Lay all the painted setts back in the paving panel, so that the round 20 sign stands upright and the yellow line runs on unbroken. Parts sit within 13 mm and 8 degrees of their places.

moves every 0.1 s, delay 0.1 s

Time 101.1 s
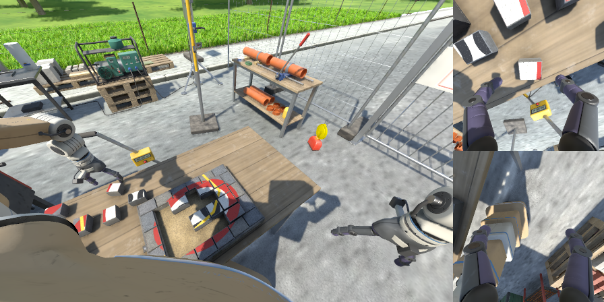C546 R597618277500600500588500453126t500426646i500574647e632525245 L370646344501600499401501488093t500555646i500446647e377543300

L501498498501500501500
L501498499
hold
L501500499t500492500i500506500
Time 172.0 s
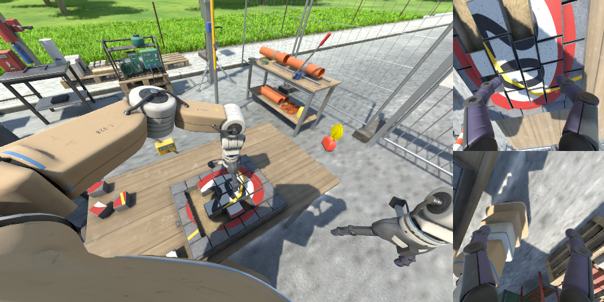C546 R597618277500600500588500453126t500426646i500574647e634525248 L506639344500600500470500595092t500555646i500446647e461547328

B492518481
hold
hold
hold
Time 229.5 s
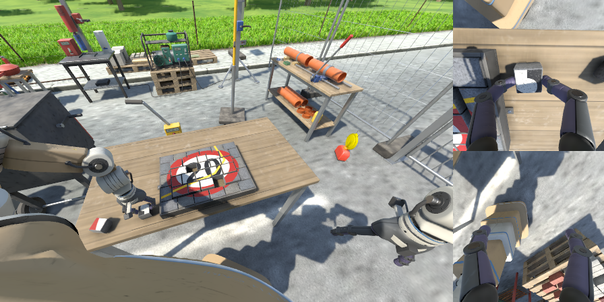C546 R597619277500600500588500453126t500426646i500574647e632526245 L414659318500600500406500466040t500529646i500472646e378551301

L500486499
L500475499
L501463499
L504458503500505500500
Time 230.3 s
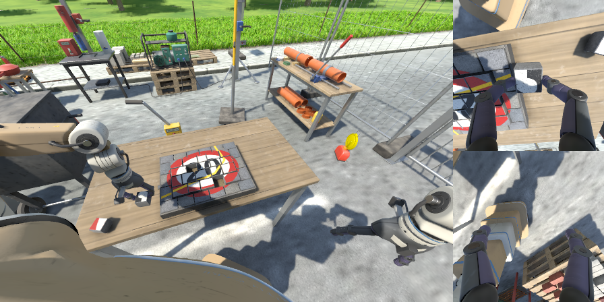C546 R597619278500600500588500453126t500426646i500574647e632526246 L419638325501600501401501487040t500529646i500472646e376544300

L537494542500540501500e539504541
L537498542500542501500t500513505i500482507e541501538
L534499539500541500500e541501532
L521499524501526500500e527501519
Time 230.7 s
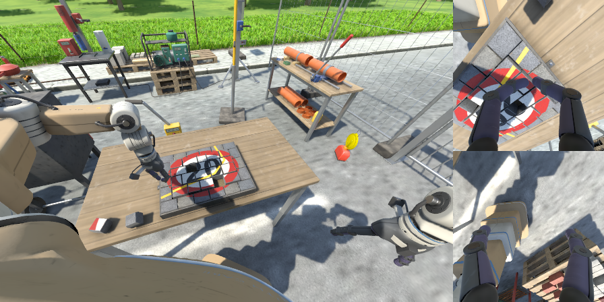C546 R597619277500600500588500453126t500426646i500574647e632525245 L434636343500600499411501545016t500519644i500487643e391546316

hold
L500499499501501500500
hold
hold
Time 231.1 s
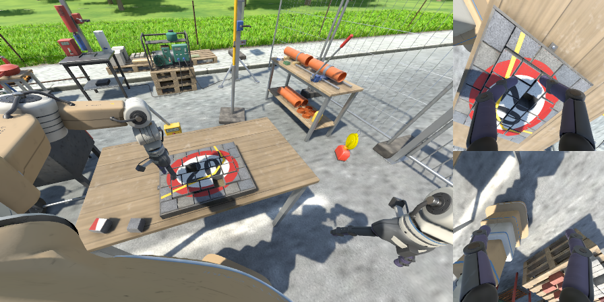C546 R596619277500600500588500453126t500426646i500574647e632526245 L438637348500600500419500558037t500527646i500474647e397546320

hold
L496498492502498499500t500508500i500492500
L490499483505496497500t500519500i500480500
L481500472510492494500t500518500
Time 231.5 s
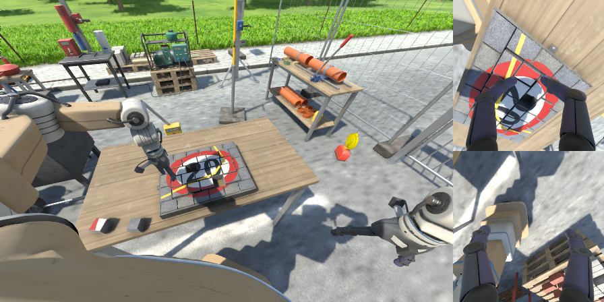C547 R596619277500600500588500453126t500426646i500574647e632526245 L437637346501600502418500557046t500532646i500469647e396546319

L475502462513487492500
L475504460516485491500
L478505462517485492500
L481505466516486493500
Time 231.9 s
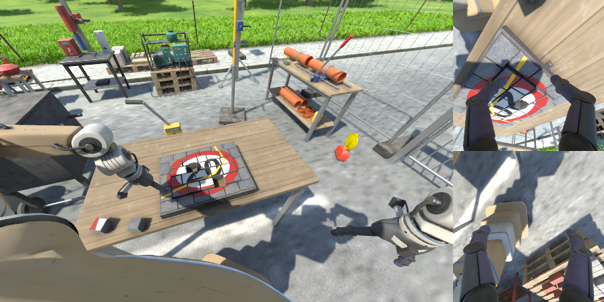C546 R597619277500600500588500453126t500426646i500574647e632526245 L428639332510597524409499540076t500547646i500454647e377545301

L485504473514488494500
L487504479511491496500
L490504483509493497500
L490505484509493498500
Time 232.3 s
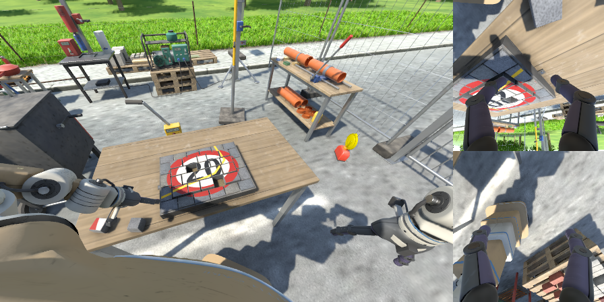C546 R597619278500600500588500453126t500426646i500574647e632526246 L422641322511590542403500525077t500547646i500454647e368541285

L489505484510492498500
L489505484510493498500
L489505486509494499500
L490505488508495500500
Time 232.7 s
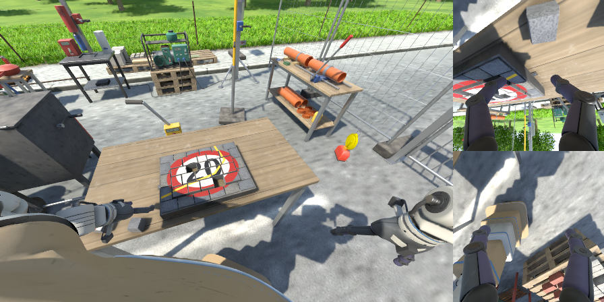C546 R597619278500600500588500453126t500426646i500574647e632526246 L417643315508584554401501514077t500547646i500454647e369547286

L493506489507496501500e509534502
L495506490506496500500e506530492
L497506489506496499500e502526483
L496505489506496500500e498521474
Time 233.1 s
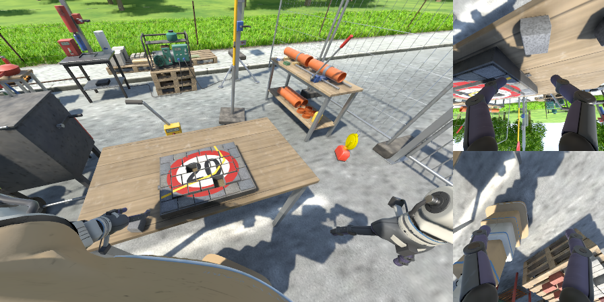C546 R597619278500600500588500453126t500426646i500574647e632526246 L414646311505579562400500507077t500547646i500454647e372559286

L495505488506496500500e495516467
L492505488506496500500e496512466
L491506487505496500500e499511469
L492507487505496501500e499511471
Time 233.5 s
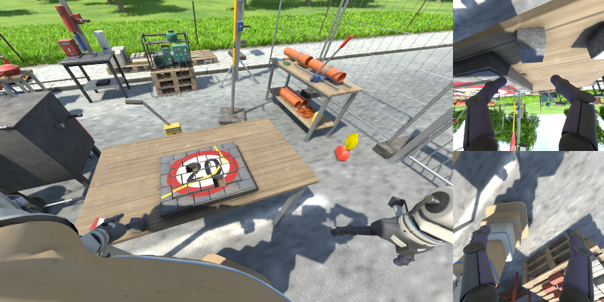C546 R597619278500600500588500453126t500426646i500574647e632526246 L411649307501573568400500501077t500547646i500454647e371567274

L495504491
L498500496
hold
hold
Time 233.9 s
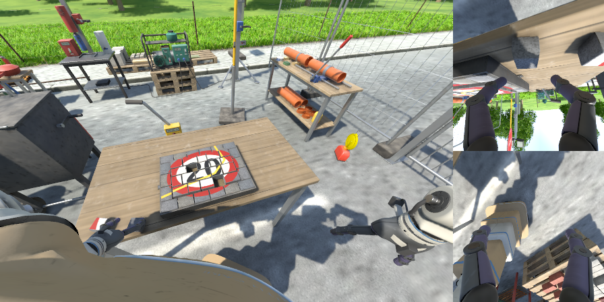C546 R597619278500600500588500453126t500426646i500574647e632526246 L409650304499571571400500499077t500547646i500454647e371569266

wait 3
L500499499
hold
hold
L500506499
L501513499501499499500e503507490
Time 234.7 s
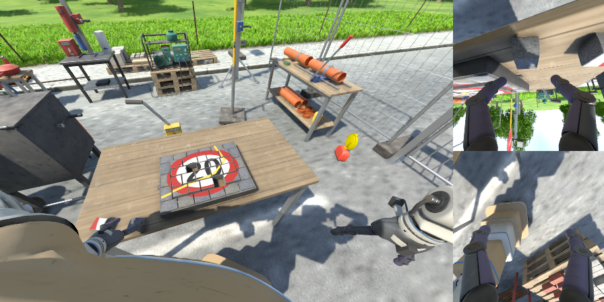C546 R597619278500600500588500453126t500426646i500574647e632526246 L409651304499571570400500499077t500547646i500454647e371569266

L501518499e504509486
L501521498e505510486
L501519499e505509489
L501516499e504507490
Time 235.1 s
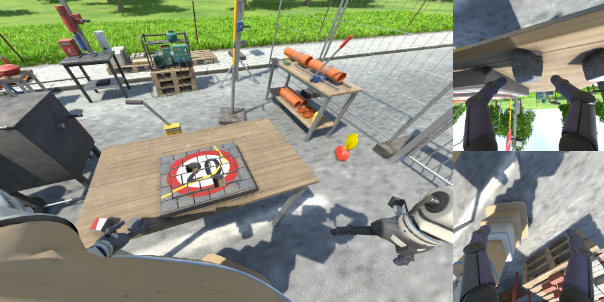C546 R597619278500600500588500453126t500426646i500574647e632526246 L410659304499570571400500498077t500547646i500454647e373573262

L500511499e503505494
L499506499
L500502499
hold
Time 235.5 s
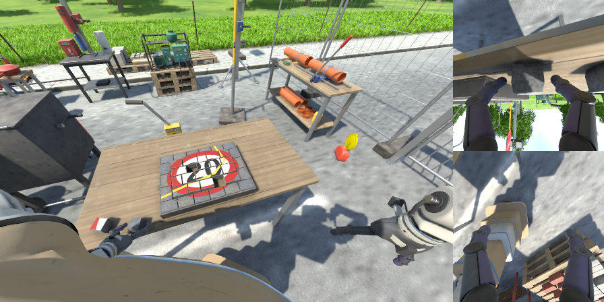C546 R597619278500600500588500453126t500426646i500574647e632526246 L410664304499570571400500498077t500547646i500454647e375576259

hold
Lt500494500i500506500
L500499499500501501500t500488500i500512500
Li500512500
Lt500489500i500512500
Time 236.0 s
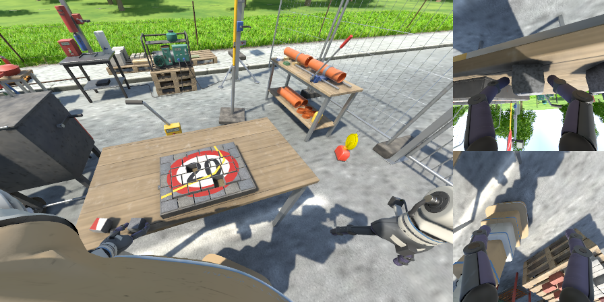C546 R597619278500600500588500453126t500426646i500574647e632526246 L410664304499570571400500498061t500539647i500461647e375576259

Lt500497499i500504499
Lt500486496i500519495
Lt500496499i500506499
Lt500485496i500521494
Lt500474492i500536486
Lt500469488i500543480
hold
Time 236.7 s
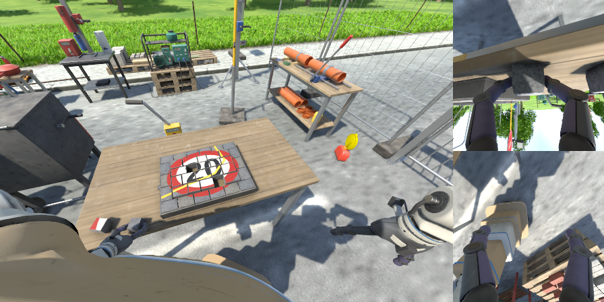C546 R597619278500600500588500453126t500426646i500574647e632526246 L410664304499570571400500498041t500529645i500471646e375576259

Lt500469488i500544479
hold
Lt500470488
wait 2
Le500501511
Le501502516
Le502503515
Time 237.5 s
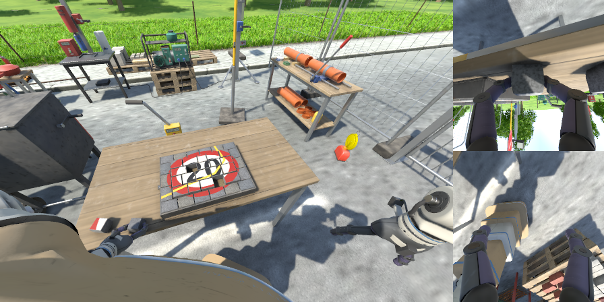C546 R597619278500600500588500453126t500426646i500574647e632526246 L410664304499571571400500499041t500528645i500471646e375576260

L500496499
L500490499
L500482499499500500500
L500472499498501499500
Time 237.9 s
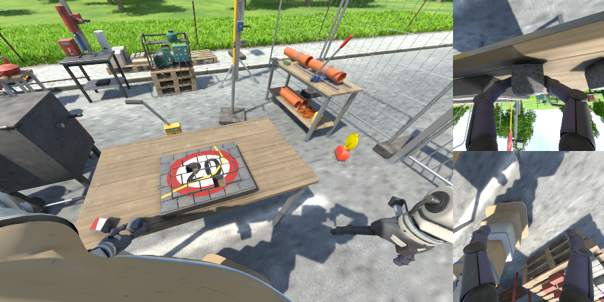C546 R597619278500600500588500453126t500426646i500574647e632526246 L410662304499571571400500498041t500528645i500471646e375576264

L499467503495505500500
L497470510487512500500
L495476515480517501500
L492482517477519503500
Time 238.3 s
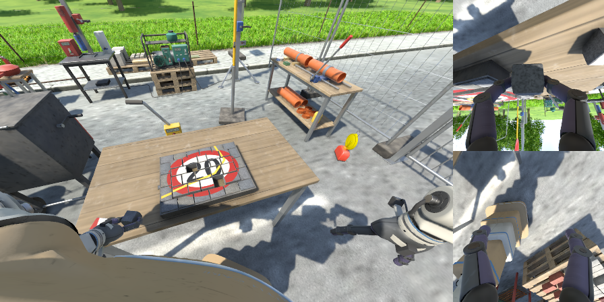C546 R597619278500600500588500453126t500426646i500574647e632526246 L409650307507580560401501510041t500528645i500471646e369561274

L490488516478519505500
L488492515478519507500
L488494516478519509500
L487495517478519511500
